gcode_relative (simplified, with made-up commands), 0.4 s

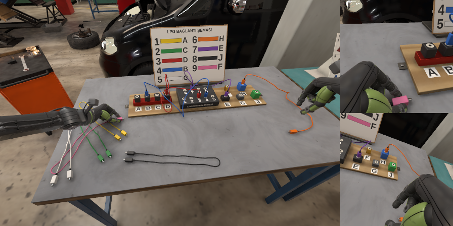R 494 -395 1037, 3 17 -98, 98 -17 0, 12, tips 15 28 124, 15 66 125, 6 44 74, -10 40 66, -21 39 60. L 583 284 836, 19 -60 -78, -96 -30 0, 3, tips 16 -34 124, 16 -57 126, 6 -45 62, -10 -43 56, -22 -42 51. Base. Head 4 45. Camera 103 5 1376, 70 5 -71, 7 -100 0

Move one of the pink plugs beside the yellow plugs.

T1 G91 G1 X0.0 Y0.0 Z0.0 A0.0 B0.0 C0.0 S11.5
T2 G91 G1 X0.0 Y0.0 Z0.0 A0.0 B0.0 C0.0 S9.9
T2 M100 (thumb) -0.9 16.6 3.3
T2 M100 (index) -2.7 -17.7 3.4
